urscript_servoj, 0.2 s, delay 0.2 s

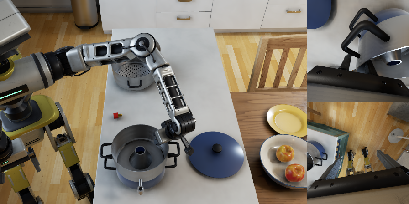R joints 116 27 -89 98 -66 98 -107, 397 -73 296, 0 0 -100, 0 -100 0, 110. L joints -60 128 32 77 126 -90 2, 389 416 111, -46 -7 -88, -5 -99 10, 34. Torso joints 402. Base. Camera 976 14 1083, -58 36 -73, 53 85 0
servoj([2.0163, 0.4711, -1.5607, 1.7156, -1.1439, 1.7163, -1.8617]) # right
rq_move(0) # right
servoj([-1.0484, 2.2287, 0.5500, 1.3376, 2.1971, -1.5739, 0.0400]) # left
rq_move(175) # left
set_torso([0.402])
set_base([0.000, 0.000, 0.0000])

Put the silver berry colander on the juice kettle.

servoj([-0.9926, 2.2203, 0.5489, 1.3464, 2.2004, -1.6240, 0.0454]) # left
set_base([0.000, 0.000, 0.0002])
